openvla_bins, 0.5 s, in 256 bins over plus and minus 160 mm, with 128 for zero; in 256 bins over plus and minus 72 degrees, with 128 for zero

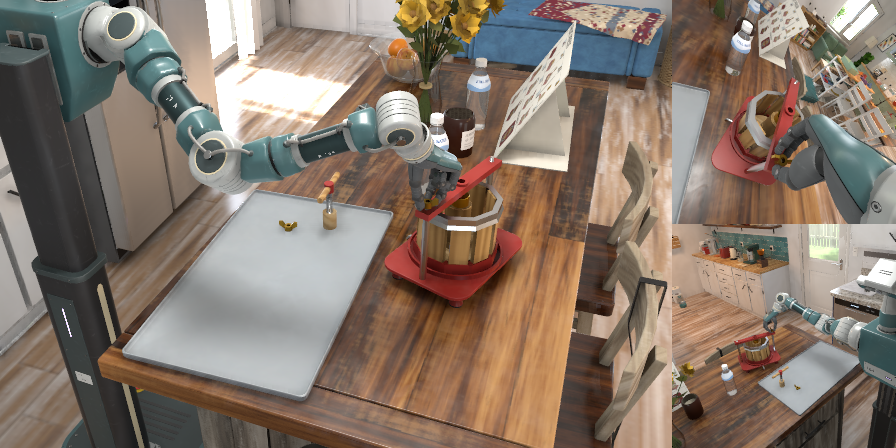R 169 -46 1280, 0 84 54, 75 -36 55, 15, tips 14 29 125, 23 58 125, 5 60 125, -10 42 56, -22 42 51. Base. Camera 904, -2 -83 -56

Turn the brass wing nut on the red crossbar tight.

128 128 128 128 128 128 101 129 124 128 129 136 128 129 136 128 128 127 133 128 126 134 128 128 128
